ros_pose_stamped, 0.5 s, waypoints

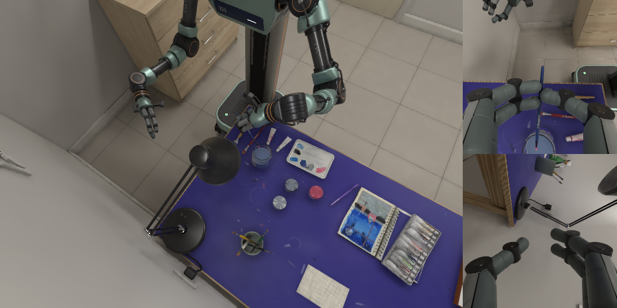R 672 -48 144, 57 81 -12, -21 28 94, 29, tips 0 -23 145, 12 22 147, -12 22 146. L 483 239 224, 11 -69 -71, -99 -2 -14, 0, tips 0 9 130, 12 -6 131, -12 -7 131. Camera 833 489 940, -29 -26 -92, -56 83 -6
right_pose: {position: {x: 0.6721, y: -0.0480, z: 0.1435}, orientation: {x: 0.104, y: 0.741, z: 0.589, w: 0.305}}
right_gripper: {position: 0.0287}
right_thumb: {thumb_x: 0.0000, thumb_y: -0.0234, thumb_z: 0.1453}
right_index: {index_x: 0.0115, index_y: 0.0223, index_z: 0.1468}
right_middle: {middle_x: -0.0115, middle_y: 0.0223, middle_z: 0.1462}
left_pose: {position: {x: 0.4830, y: 0.2394, z: 0.2236}, orientation: {x: 0.641, y: -0.668, z: 0.310, w: 0.215}}
left_gripper: {position: 0.0000}
left_thumb: {thumb_x: 0.0000, thumb_y: 0.0093, thumb_z: 0.1300}
left_index: {index_x: 0.0115, index_y: -0.0065, index_z: 0.1308}
left_middle: {middle_x: -0.0115, middle_y: -0.0069, middle_z: 0.1309}

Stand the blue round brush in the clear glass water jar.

right_pose: {position: {x: 0.6723, y: -0.0483, z: 0.1434}, orientation: {x: 0.104, y: 0.740, z: 0.590, w: 0.305}}
right_thumb: {thumb_x: 0.0000, thumb_y: -0.0235, thumb_z: 0.1452}
right_index: {index_x: 0.0115, index_y: 0.0222, index_z: 0.1468}
right_middle: {middle_x: -0.0115, middle_y: 0.0218, middle_z: 0.1462}
left_pose: {position: {x: 0.4838, y: 0.2663, z: 0.1778}, orientation: {x: 0.632, y: -0.650, z: 0.338, w: 0.252}}
left_gripper: {position: 0.0006}
left_thumb: {thumb_x: 0.0000, thumb_y: 0.0058, thumb_z: 0.1279}
left_index: {index_x: 0.0115, index_y: -0.0048, index_z: 0.1296}
left_middle: {middle_x: -0.0115, middle_y: -0.0039, middle_z: 0.1298}
